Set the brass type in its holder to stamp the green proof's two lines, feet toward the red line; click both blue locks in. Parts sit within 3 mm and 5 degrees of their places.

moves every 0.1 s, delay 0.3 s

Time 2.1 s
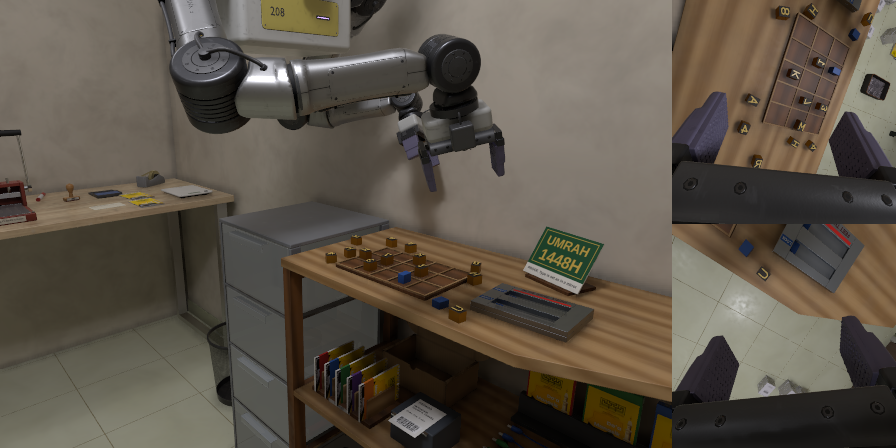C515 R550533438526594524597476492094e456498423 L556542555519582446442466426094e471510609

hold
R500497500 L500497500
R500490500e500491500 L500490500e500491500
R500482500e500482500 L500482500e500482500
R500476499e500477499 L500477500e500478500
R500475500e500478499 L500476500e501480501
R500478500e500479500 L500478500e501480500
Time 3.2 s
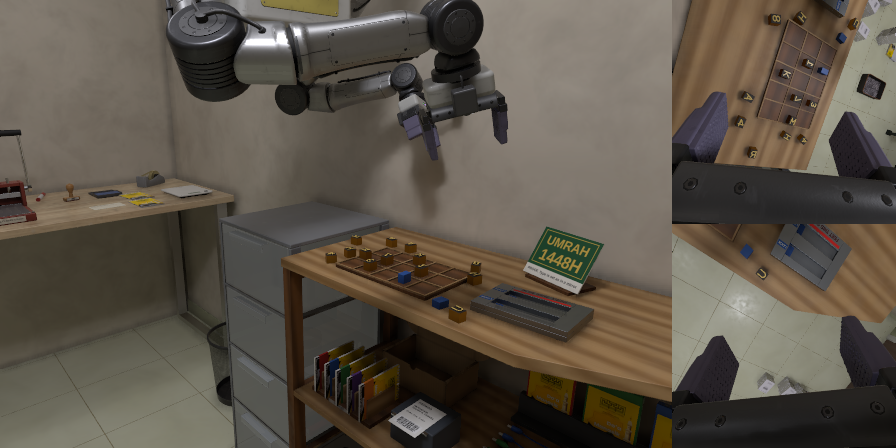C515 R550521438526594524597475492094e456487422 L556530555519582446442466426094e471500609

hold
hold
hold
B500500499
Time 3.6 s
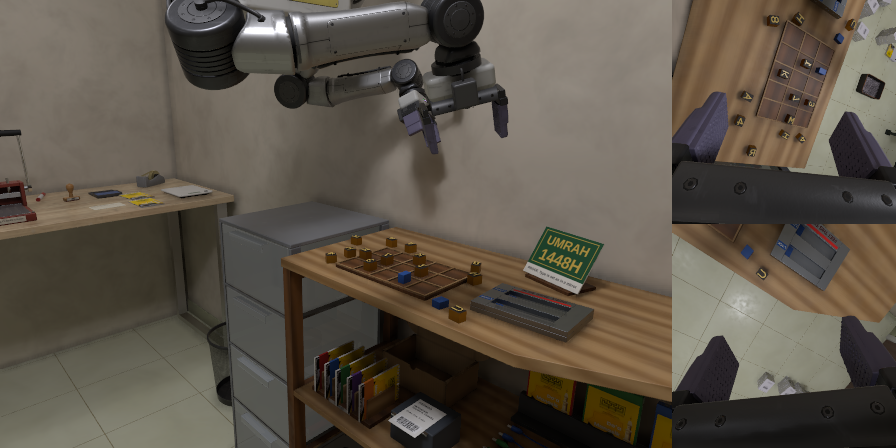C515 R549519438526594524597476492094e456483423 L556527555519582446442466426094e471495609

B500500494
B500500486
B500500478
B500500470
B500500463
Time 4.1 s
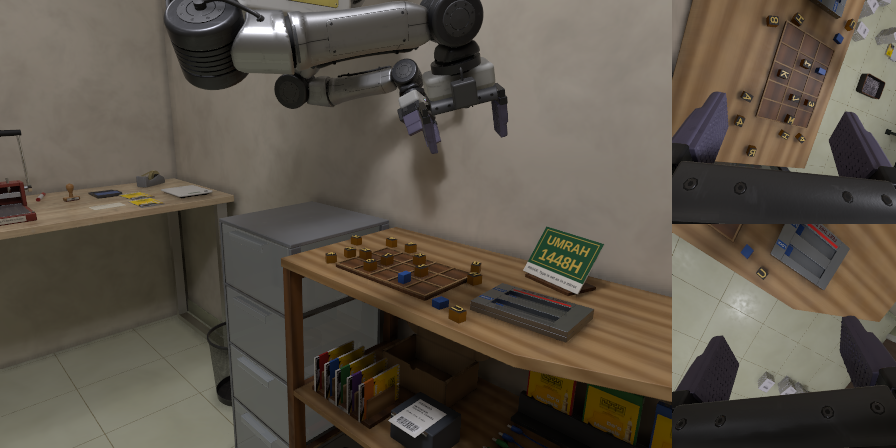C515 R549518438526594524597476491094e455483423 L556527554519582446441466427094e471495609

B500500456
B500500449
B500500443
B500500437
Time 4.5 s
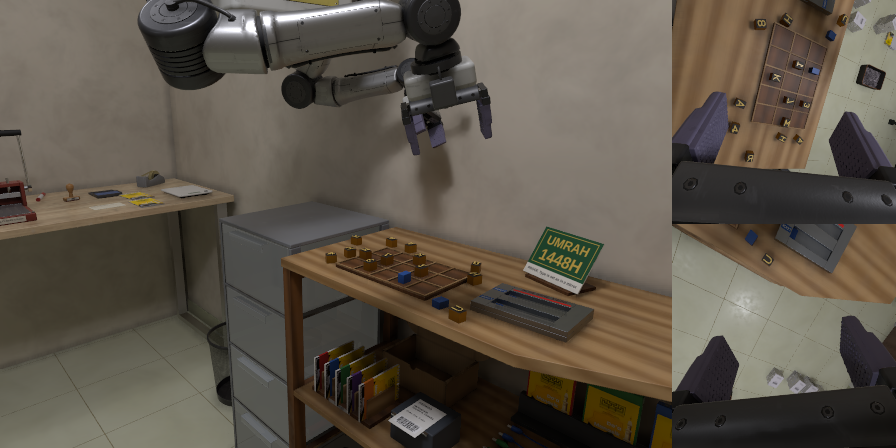C515 R540518431528594521595476483094e446483424 L557527546514582445435466432094e477495608

B500500432
B500500428
B500500425
B500500422
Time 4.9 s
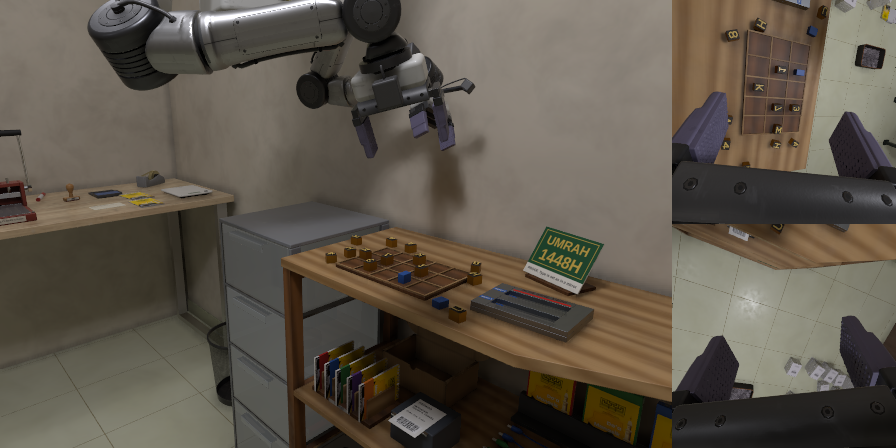C515 R521518420531594516591475467094e427483429 L557527531505582443425466444094e489495605

B500500419
B500500417
B500500416
B500500417
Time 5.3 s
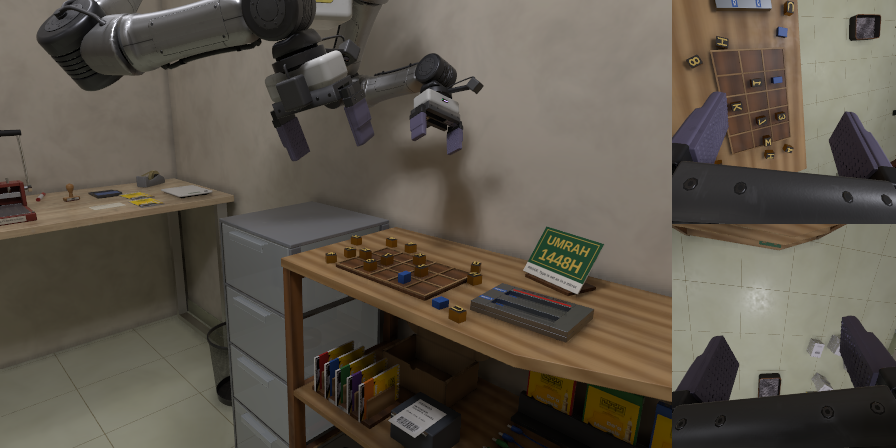C515 R493518411534594509581475447094e404483441 L553527511492582444414466462094e504495599

B500500417
B500500418
B500500420
B500500424
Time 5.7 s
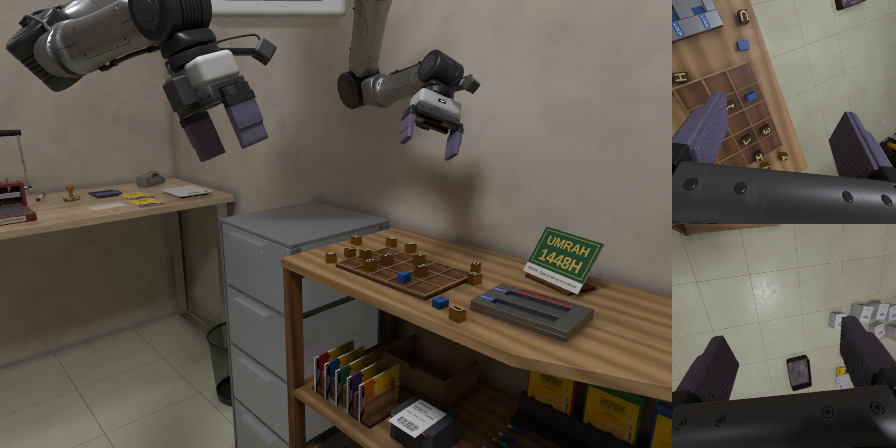C515 R461518408535594500566475429094e381483460 L544527490478582448407466485094e518495587

B500500427
B500500432
B500500436
B500500441
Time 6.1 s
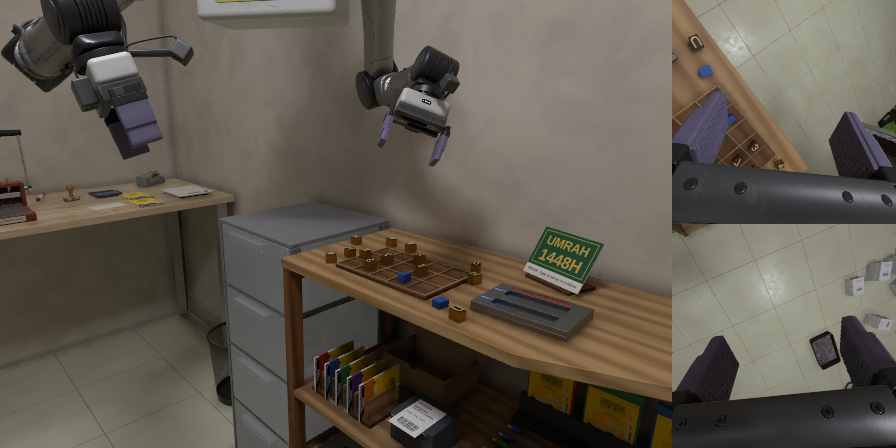C515 R430518413534594492547475415094e365483483 L530527473466582454406466508094e529495573

B500500447
B500500454
B500500461
B500500468
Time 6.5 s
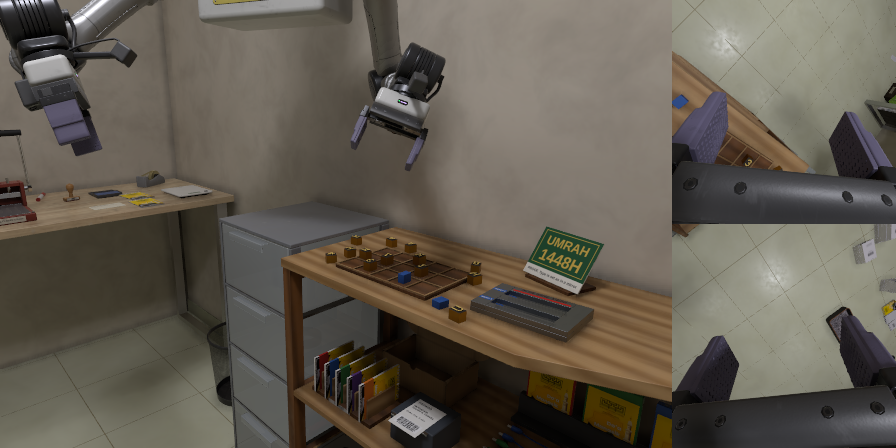C515 R406518423532594485529475408094e357483504 L516527462458582462410466526094e534495561

B500500476
B500500484
B500500491
hold
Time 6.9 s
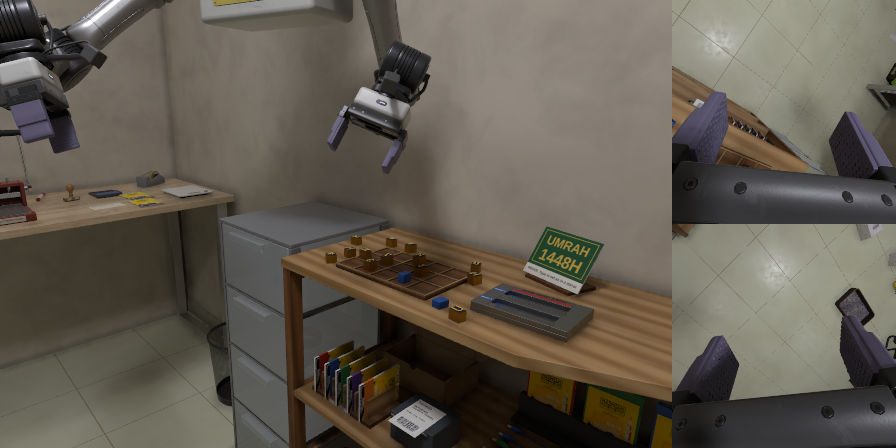C515 R394518431530594482519475405094e353483517 L508527457454582467413466536094e537495552

hold
hold
L499503505499505499462e496499503
L499507511498511499500e493497507
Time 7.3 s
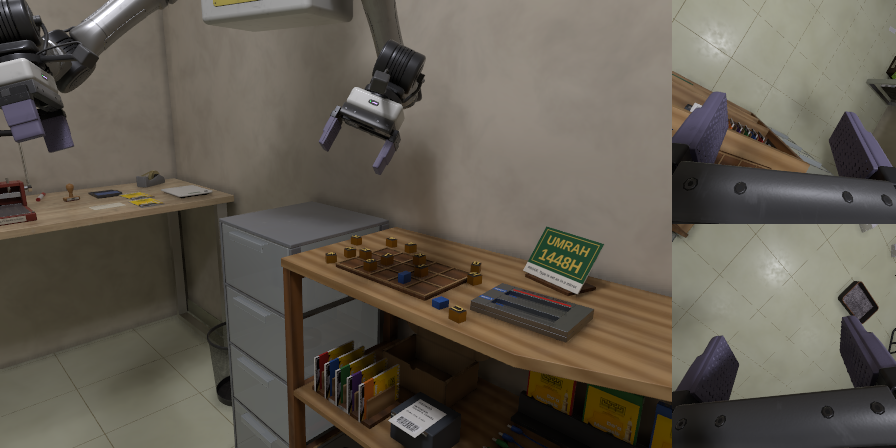C515 R389518434529594480514475404094e353483521 L504527455452582469415466540094e537495550

L499511517497515499500e502492510
L499513522497517499500
L499515525497518498500
L499515526497518499500
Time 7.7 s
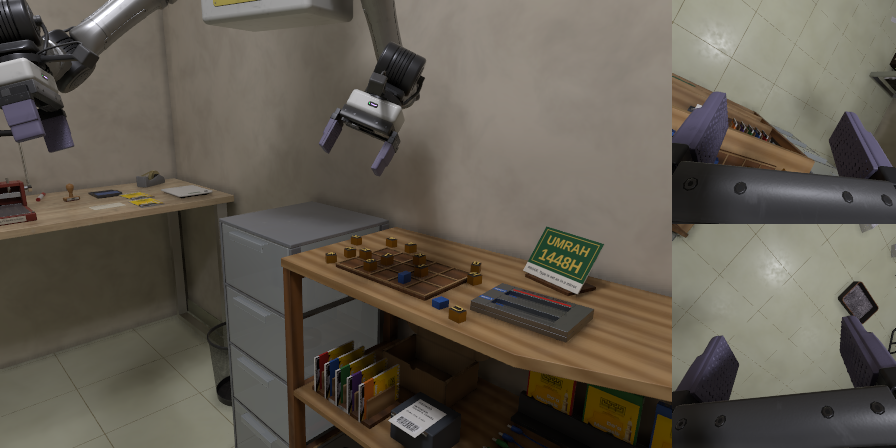C515 R389518434529594480514476404094e353483521 L504529457451582471418467547094e536495551

L499516527496518500500
L500516527496518500500
L500516527497518500500
L499515527497518500500
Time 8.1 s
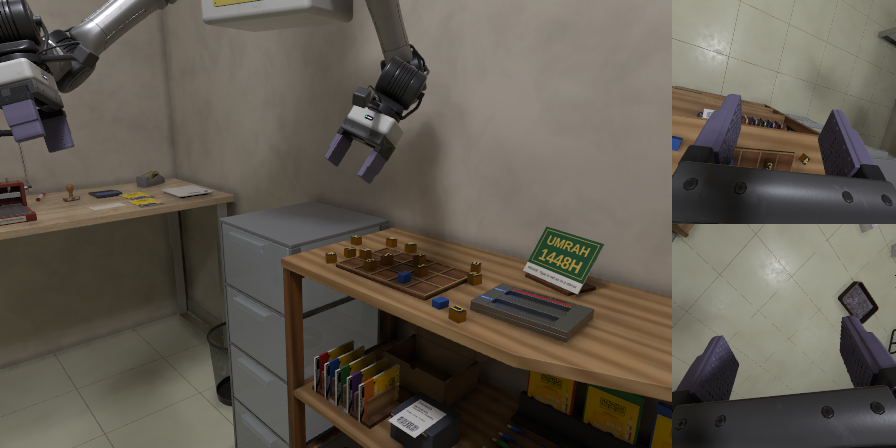C515 R389518434529594480514476404094e353483521 L503535467446582481432471568067e542488556

L500516527496518500500
L500516527496518500500
L500516527497518501500
L500516527497518502500
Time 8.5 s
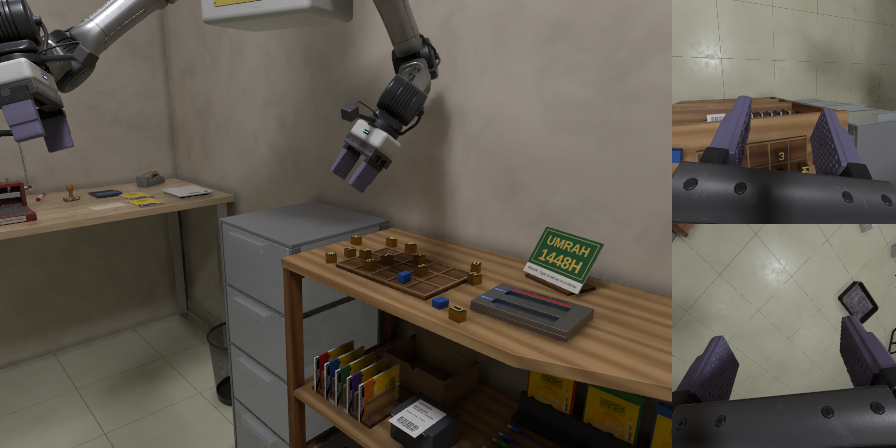C515 R389518434529594480514476404094e353483521 L503542479442581492454476585056e549481559

L501516527497518502500
L501515527497518502500
L501515528497518502500
L502516528497518502500
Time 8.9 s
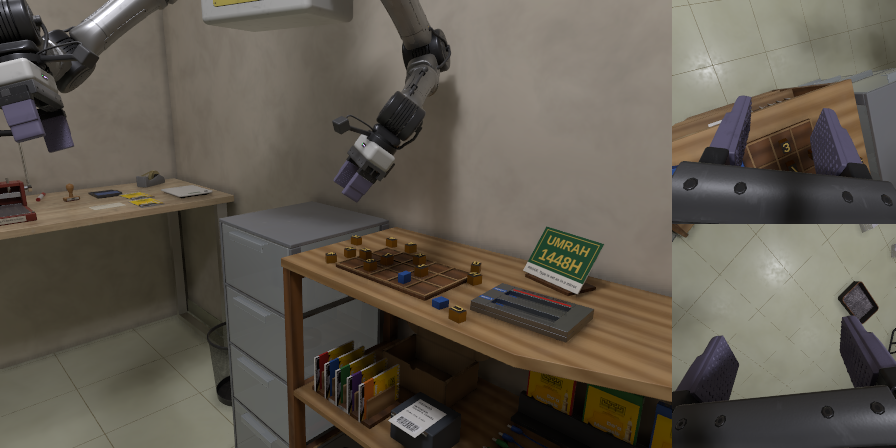C515 R389518434529594480514476404094e353483521 L503549491440580503479481596056e556476559

L502516527498518502500
L502516526498518502500
L502516527498518503500
L502515527498518503500e515500485
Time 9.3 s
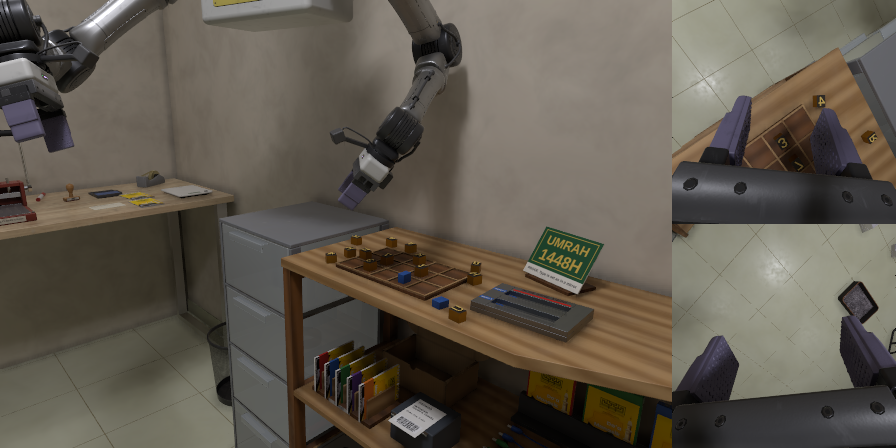C515 R389518434529594480514476404094e353483521 L504556503441579516506485599056e562474556

L502515526498518503500e515501483
L503516526498517503500
L502516527499517503500
L502516527500518503500
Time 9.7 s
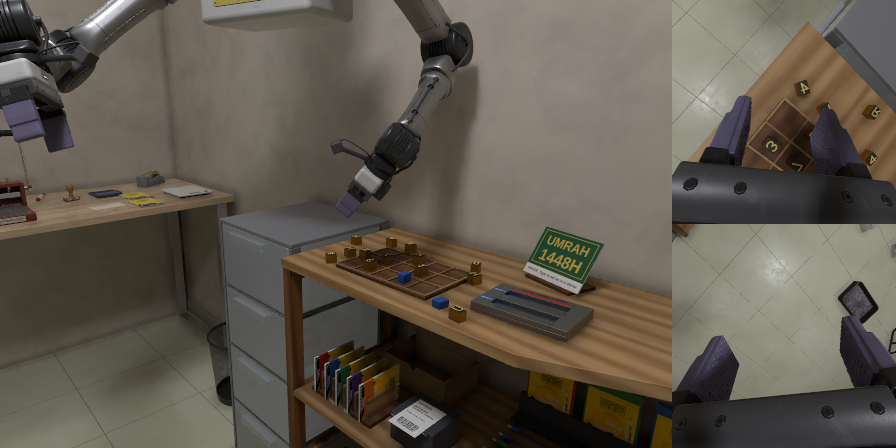C515 R389518434529594481514476404094e353483521 L504563515443577529533489594056e567474551

L503516526500518503500
L503516526500518504500
L503515527500518504500
L503515525500517503500
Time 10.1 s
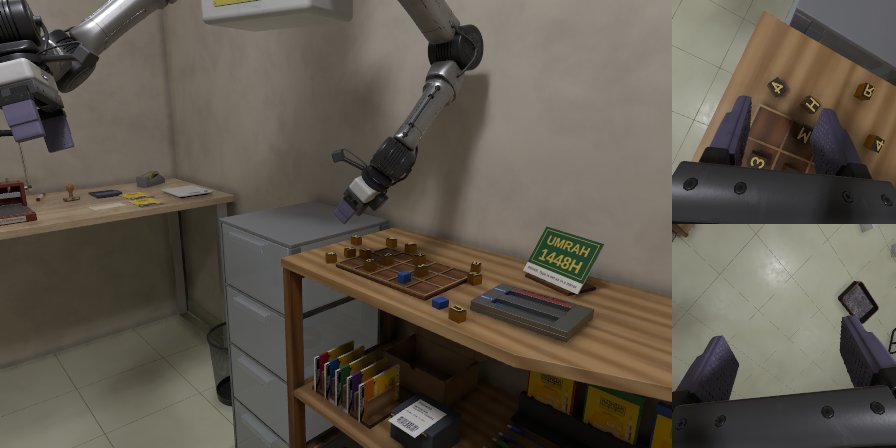C515 R389518434529594480514476404094e353483521 L505570526449575542557493582056e570476546

L504514523500517503500
L503512519501517503500
L503509514501515503500
L502506510501511502500
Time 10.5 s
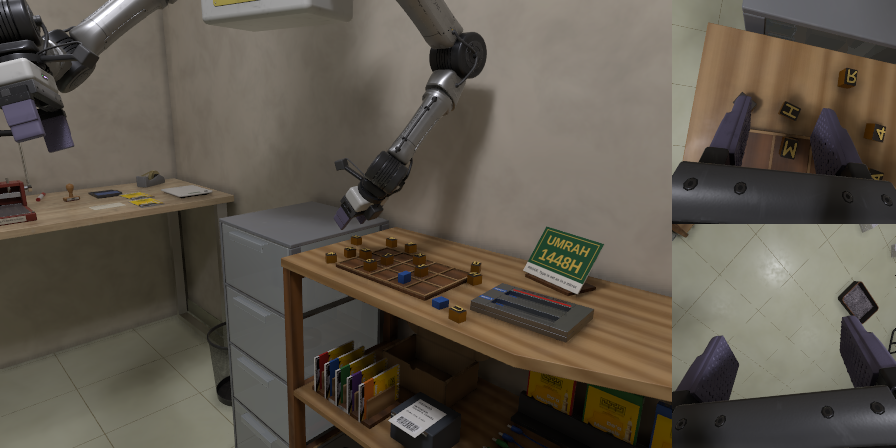C515 R389518434529594480514476404094e353483521 L507577538458573554577497564056e570480541

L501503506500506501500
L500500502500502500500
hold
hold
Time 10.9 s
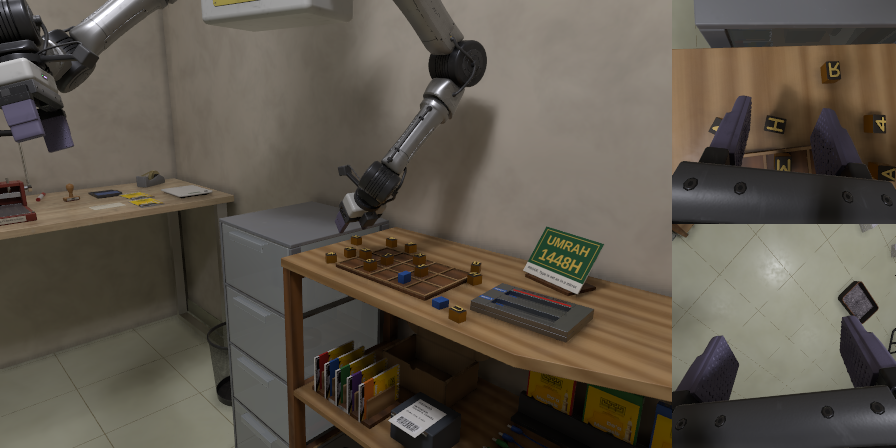C515 R389518434529594480514476404094e353483521 L508581545468571563589500546056e569484537

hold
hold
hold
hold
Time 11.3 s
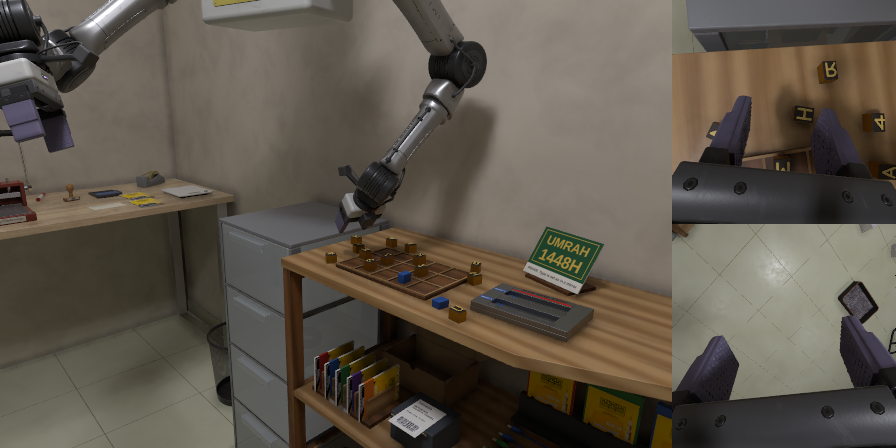C515 R389518434529594480514476404094e353483521 L508581545469571563590500544056e569484537

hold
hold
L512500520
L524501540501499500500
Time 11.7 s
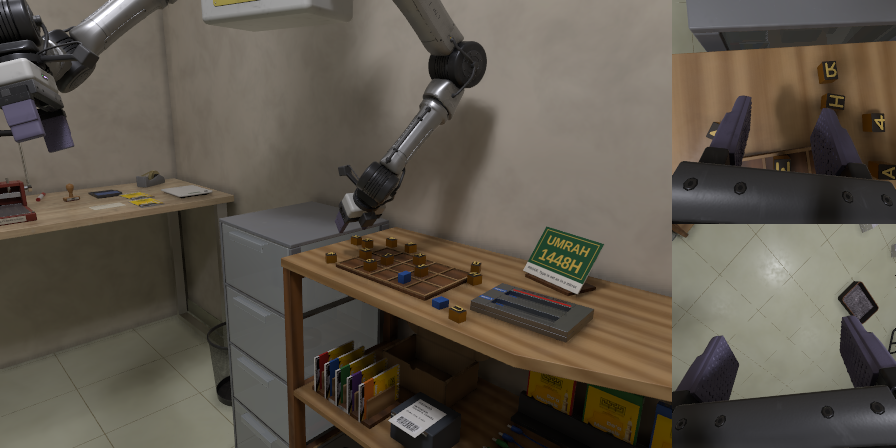C515 R389518434529594480514476404094e353483521 L508581545469571563590500544056e569484537

L528500548
L523500538500499501500
L513500521
L505500507
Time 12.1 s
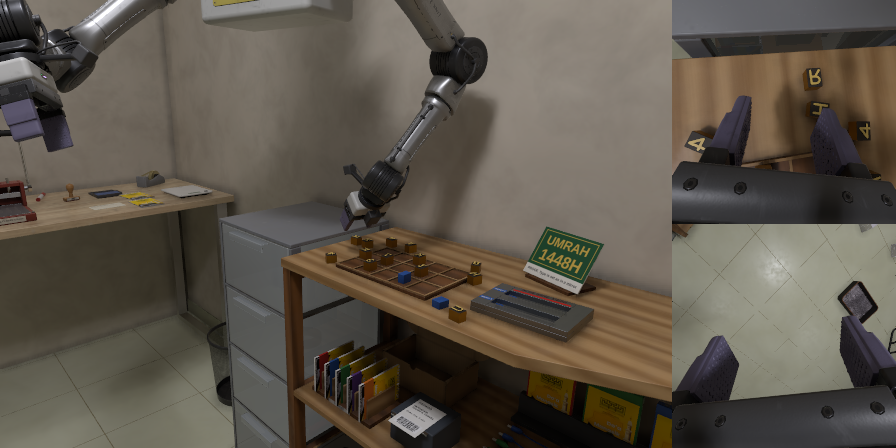C515 R389518434529594480514476404094e353483521 L513581553468570564589500545056e570481540

L500500500
hold
hold
L500518499500500500486
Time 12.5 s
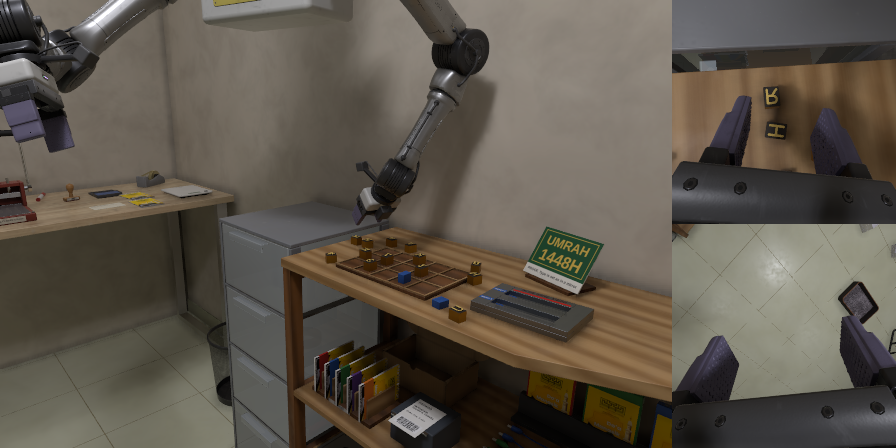C515 R389518434529594480514476404094e353483521 L519581564467570563589500546056e571476543

L500534499
L498531498
L499519500
L501511500
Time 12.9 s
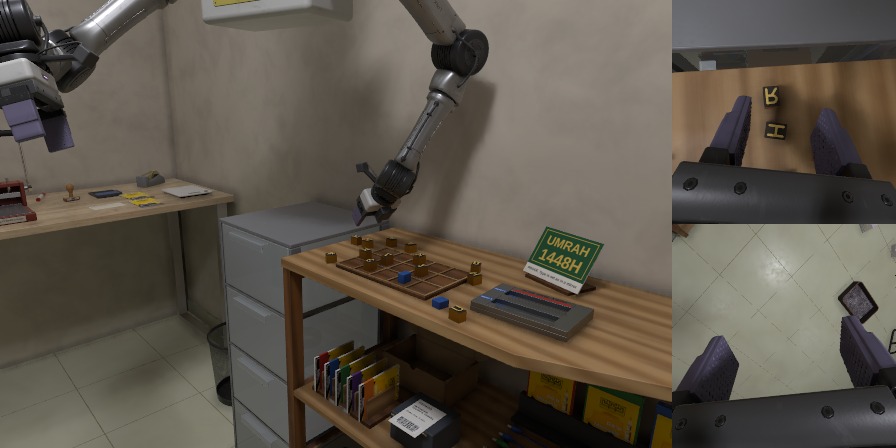C515 R389518434529594480514476404094e353483521 L519584564467570563589500546056e570478543

L501507500
L500504500
hold
hold
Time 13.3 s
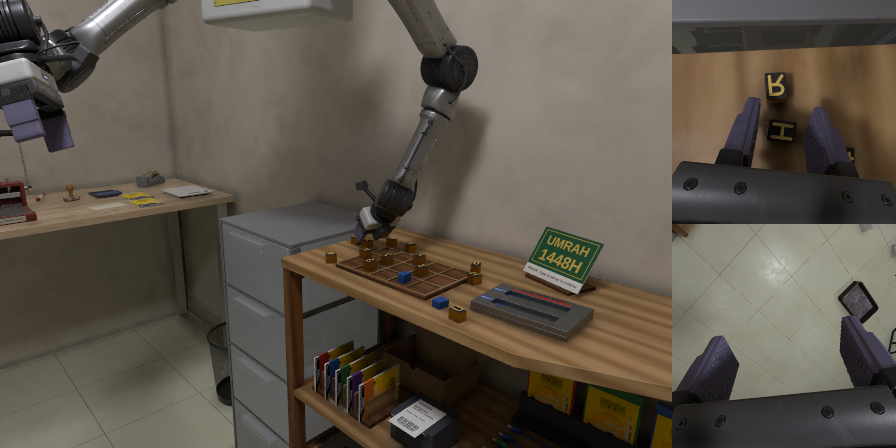C515 R389518434529594480514476404094e353483521 L519594564467570563589500546042e564486540

hold
L500500500500500500460
L500500500500500500460
L500500500500500500460
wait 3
L500500500500500500464
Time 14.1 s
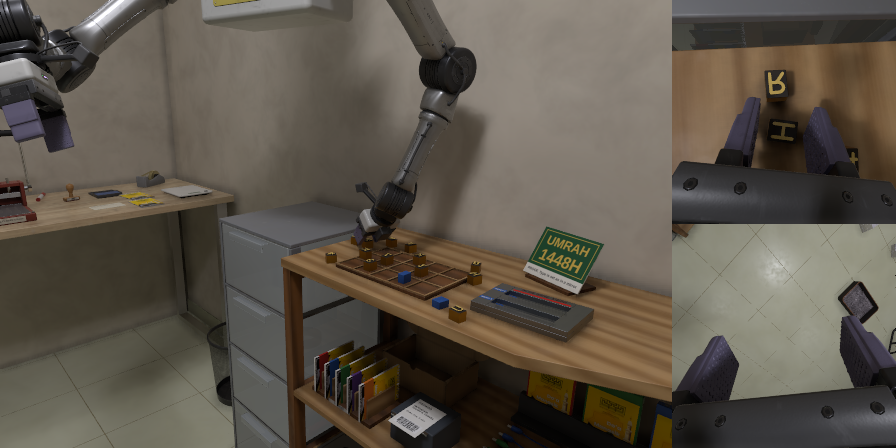C515 R389518434529594480514476404094e353483521 L519595564467570563589501546042e564486540

hold
hold
hold
hold
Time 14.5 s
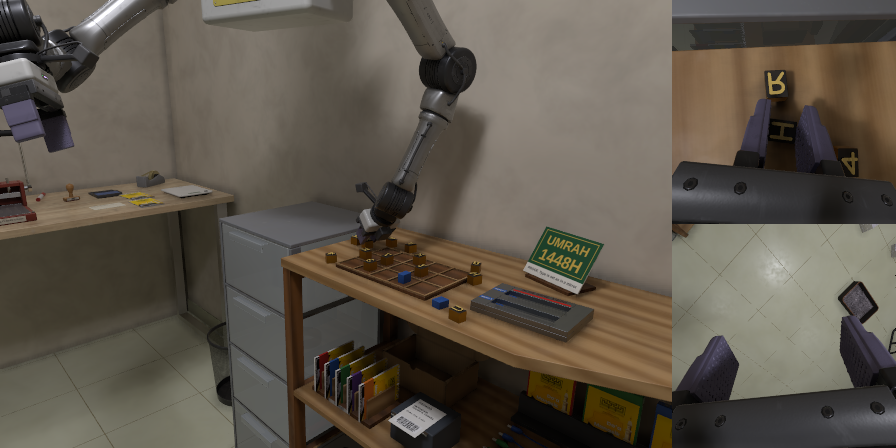C515 R389518434529594480514476404094e353483521 L519595564467570563589501546025e564486540

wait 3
L500493500
L501484499500501500500
L504474496500506500500
L508469491500511500500
L511475484500515500500
L515487479501518500500
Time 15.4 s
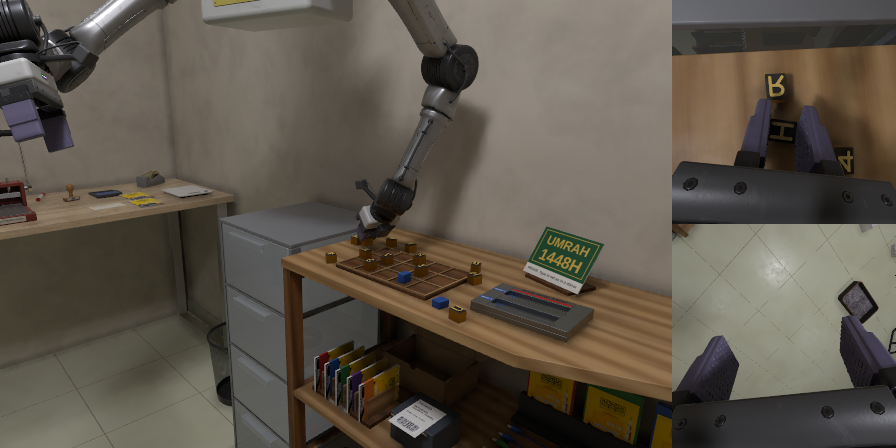C515 R389518434529594480514476404094e353483521 L519592564468570564589500545025e566484540

L517496474501519500500
L519499472500519500500
L521500471500520500500
L521500470500520500500
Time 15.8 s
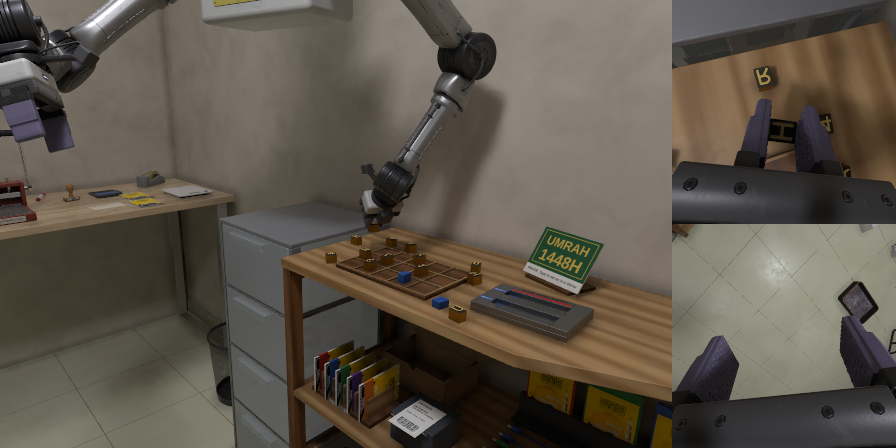C515 R389518434529594480514476404094e353483521 L524582557482570569597500525025e574480535

L520500470500519500500
L520500471500519500500
L520500470500520500500
L520500469500520500500
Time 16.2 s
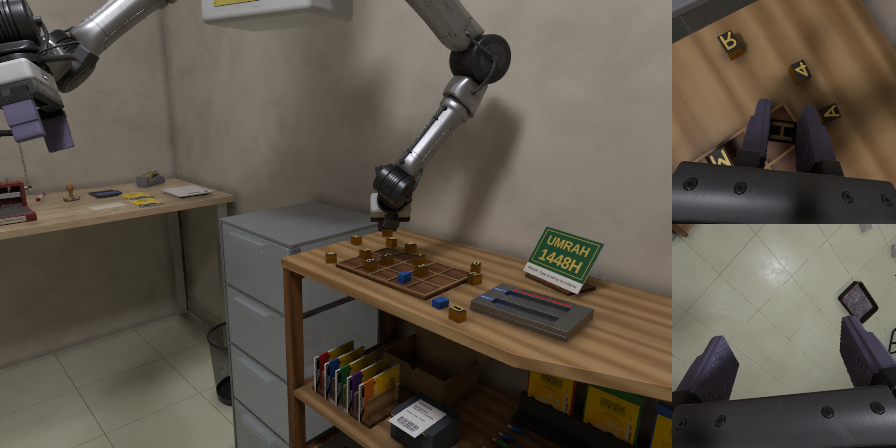C515 R389518434529594480514476404094e353483521 L533581545503570571600500496025e578482522

L520500469500519500500
L520500470500519500500
L520500470500519500500
L520500469500519499500
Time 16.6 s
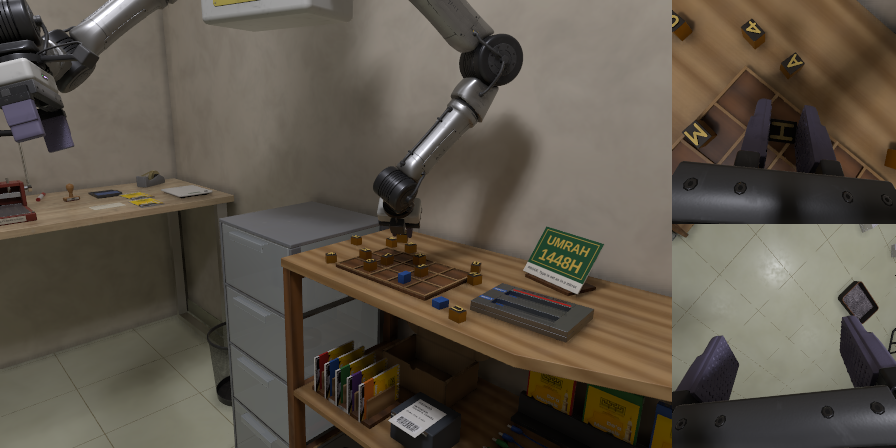C515 R389518434529594480514476404094e353483521 L541581532523570567594500467025e580484510

L520500469500520499500
L520500469500520500500
L520500469500519500500
L520500469500519500500
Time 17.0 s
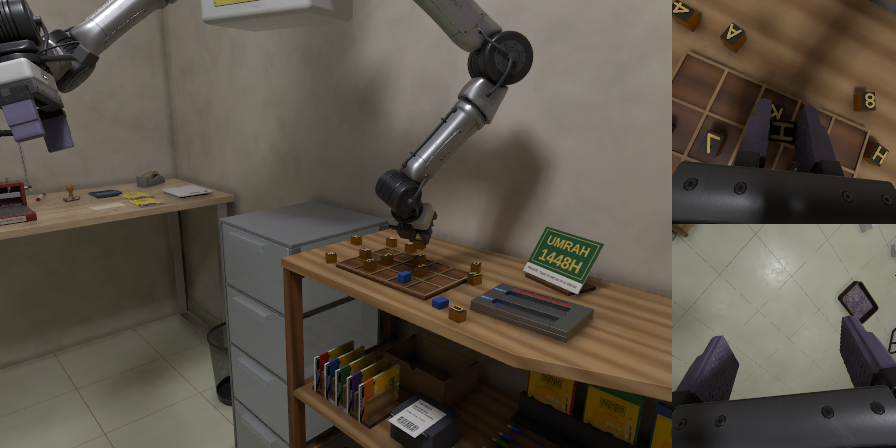C515 R389518434529594480514476404094e353483521 L550582518542570558581500441025e580485499

L519500469500519500500
L519499469500520500500
L519499468500520500500
L519500468500519500500
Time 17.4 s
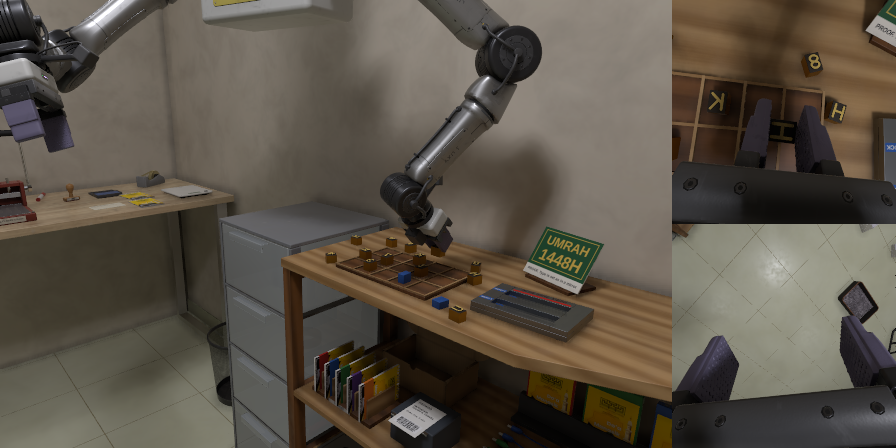C515 R389518434529594480514476404094e353483521 L559582505557570543560500420025e581484490

L519500469500519500500
L519500469500519500500
L518500469500520500500
L518499468499520500500
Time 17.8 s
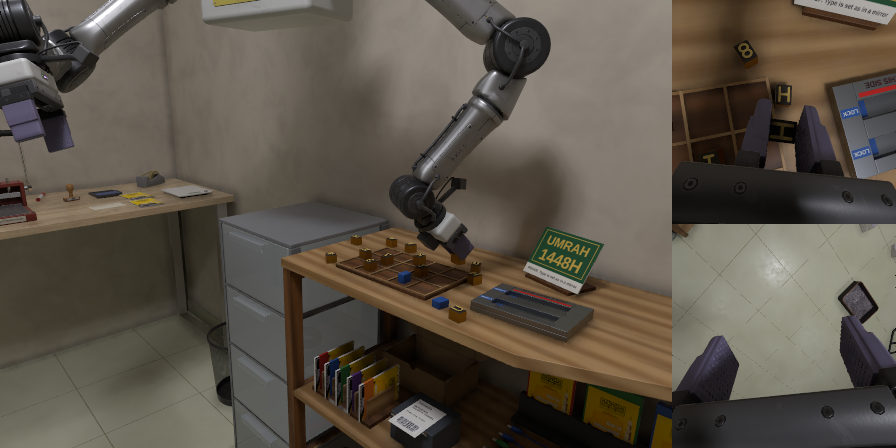C515 R389518434529594480514476404094e353483521 L567582491567570525534500406025e582481482

L518499468499519500500
L519500468500519500500
L517500468500519500500
L518499469500519500500
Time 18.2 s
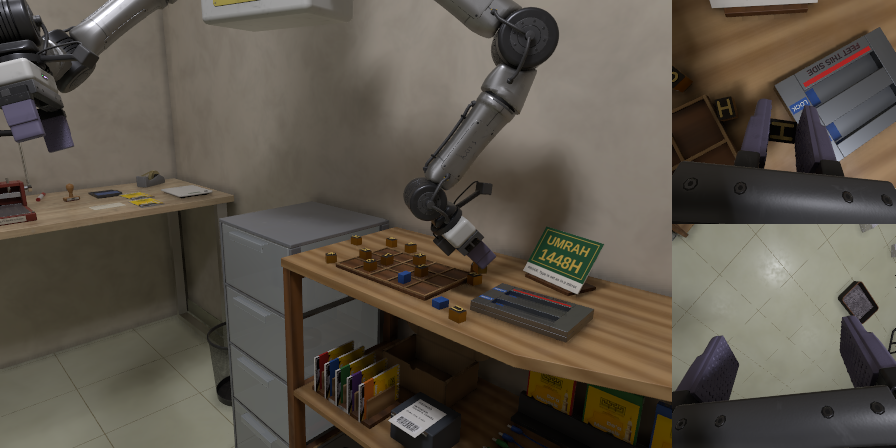C515 R389518434529594480514476404094e353483521 L575582477571570504505500400025e583478476

L518499469500520500500
L517500468500520500500
L516500468500519500500
L517500469500519500500
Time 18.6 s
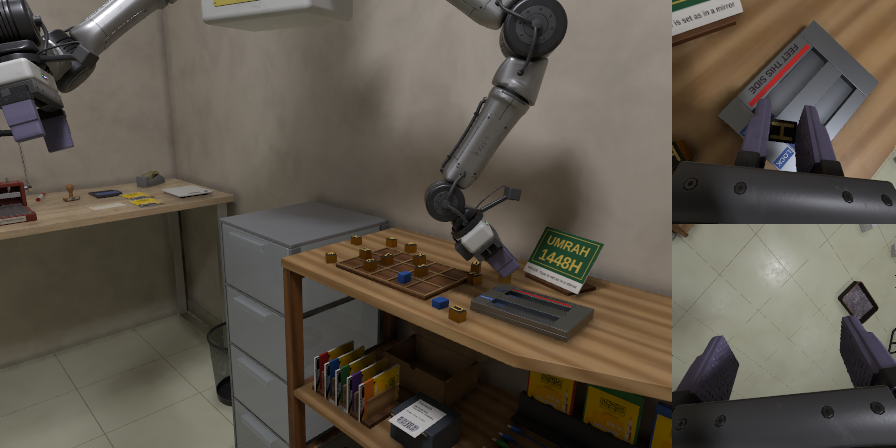C515 R389518434529594480514476404094e353483521 L583582464569570484477500403025e584474471

L516501473500519500500
L512503477500519500500
L508506482499516500500
L506507487500512500500
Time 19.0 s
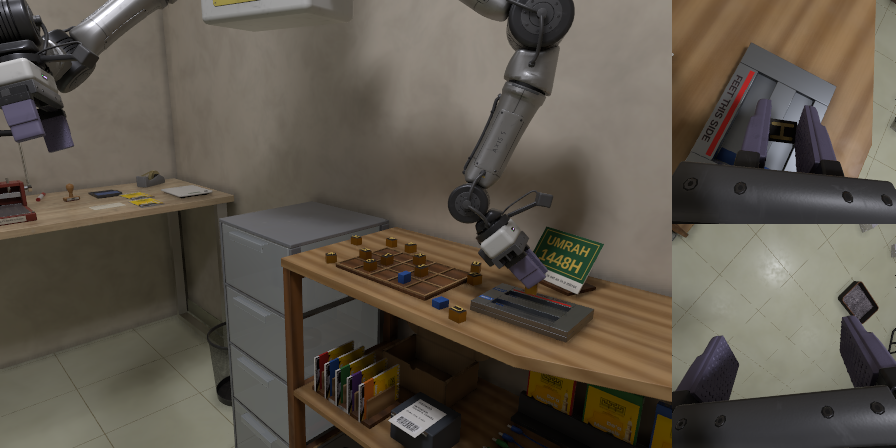C515 R389518434529594480514476404094e353483521 L590582450561570464449500414025e585471467

L503505494500507500500
hold
hold
hold
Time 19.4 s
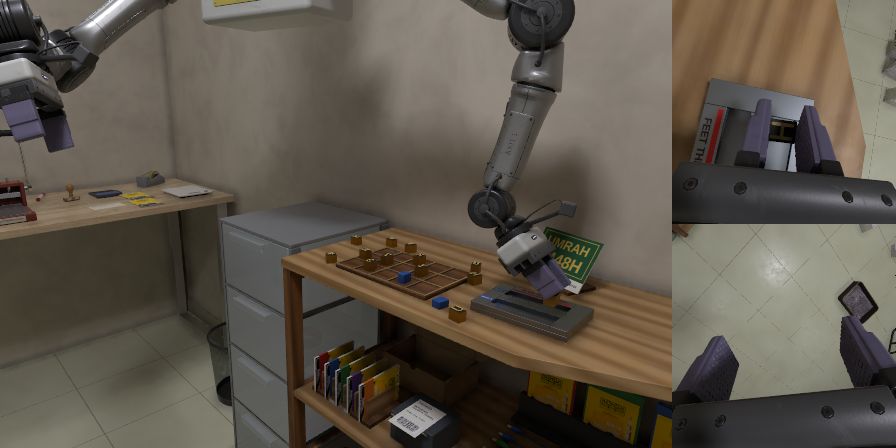C515 R389518434529594480514476404094e353483521 L595584442551570450430500428025e584471467

hold
L497501499
L495504498500501500500
L496508499
L499511500
